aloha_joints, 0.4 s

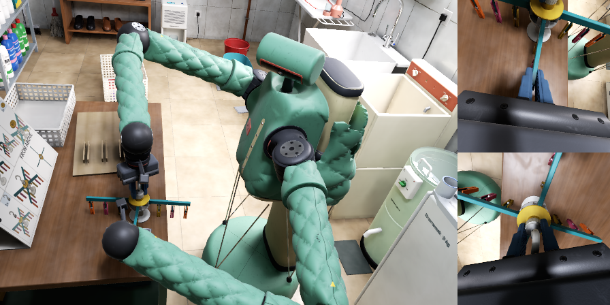R joints 111 3 -97 101 -70 80 -19, 574 266 946, 0 0 -100, 91 41 0, 25. L joints 67 83 -61 117 -53 79 -65, 592 403 914, -8 -65 -76, -99 12 0, 7. Torso joints 486. Base. Camera 559 1081 1770, -23 -75 -62, -97 19 13
[1.176, 1.449, -1.061, 2.044, -0.924, 1.374, -1.138, 0.06, 1.945, 0.054, -1.694, 1.768, -1.223, 1.402, -0.335, 0.23, 0.486, 0.000, 0.000, 0.000]

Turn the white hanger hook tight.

[1.177, 1.448, -1.061, 2.043, -0.923, 1.378, -1.140, 0.00, 2.032, 0.041, -1.777, 1.771, -1.150, 1.311, 0.481, 0.00, 0.486, 0.000, 0.000, 0.000]
